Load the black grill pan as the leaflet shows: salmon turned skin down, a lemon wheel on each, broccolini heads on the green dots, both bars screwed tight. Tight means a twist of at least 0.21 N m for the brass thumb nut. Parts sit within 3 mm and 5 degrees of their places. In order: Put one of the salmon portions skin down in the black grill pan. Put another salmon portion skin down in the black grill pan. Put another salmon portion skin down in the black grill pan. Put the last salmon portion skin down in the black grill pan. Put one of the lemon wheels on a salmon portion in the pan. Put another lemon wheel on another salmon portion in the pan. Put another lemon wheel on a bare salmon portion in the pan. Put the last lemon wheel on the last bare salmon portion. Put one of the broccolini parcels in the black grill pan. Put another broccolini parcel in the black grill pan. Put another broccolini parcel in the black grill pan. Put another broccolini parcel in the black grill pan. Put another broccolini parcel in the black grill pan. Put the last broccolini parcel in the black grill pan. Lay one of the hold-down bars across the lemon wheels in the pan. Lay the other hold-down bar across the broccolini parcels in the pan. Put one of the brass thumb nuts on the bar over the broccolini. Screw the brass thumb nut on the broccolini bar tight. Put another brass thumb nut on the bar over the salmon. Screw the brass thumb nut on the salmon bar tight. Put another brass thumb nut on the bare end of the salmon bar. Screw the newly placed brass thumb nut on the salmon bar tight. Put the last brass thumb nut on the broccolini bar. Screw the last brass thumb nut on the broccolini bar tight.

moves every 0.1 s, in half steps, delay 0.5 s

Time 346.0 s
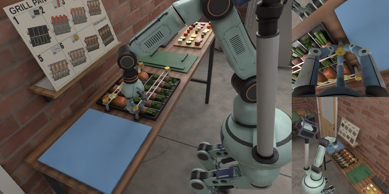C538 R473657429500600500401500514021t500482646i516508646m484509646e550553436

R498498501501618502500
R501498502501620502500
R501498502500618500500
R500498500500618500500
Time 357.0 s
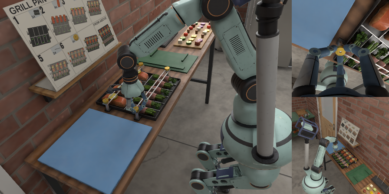C538 R473657429500600501553499585020t500482646i517507647m485510646e550553435

Rt500522487i468489478m527478479
Rt500521488i469490480m526478480
Rt500519489i471492482m524479482
R502496499
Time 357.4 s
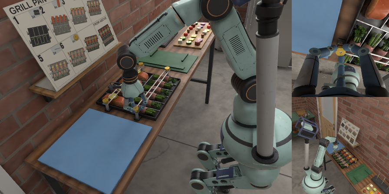C538 R473657429500600500564499577020t500483645i516505646m485512646e549554435

Ri470492482m523478482
Rt500522487i467490478m526477478
Rt500525485i464489474m530475474
Rt500527482i461487470m532474470
R502496499500504500500m532473470
R502496499500526500500t500527483i462488471
R502496499498548501500m532473471
R502496499499558503500
R502496499501558502500i460491471m530470470
R503496498500538500500
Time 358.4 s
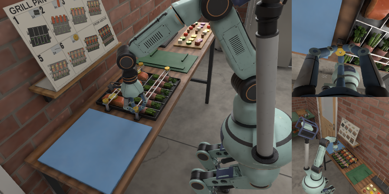C538 R473657429501600500564499577019t500483645i515506646m484511646e549554435

Ri460494471m529467469
R502496499500504500500
Rt501526484i460496472m528466470
Rt501520488i466494478m525473477
